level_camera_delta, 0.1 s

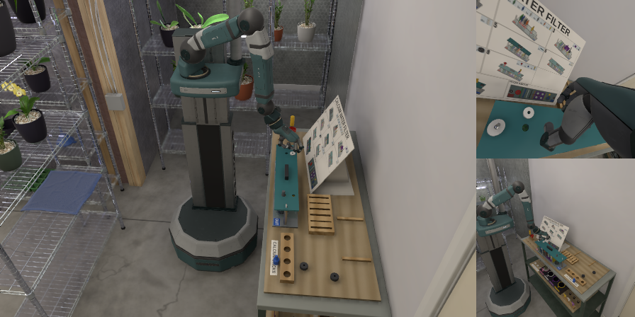R 202 1072 1361, 6 100 4, 80 -3 -60, 30, tips 16 15 110, 16 76 108, 6 44 74. Base. Camera 1236, -2 63 77, 100 3 0

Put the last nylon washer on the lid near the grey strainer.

R507500520502498499491t501508497i501495500m500500500 B500500500
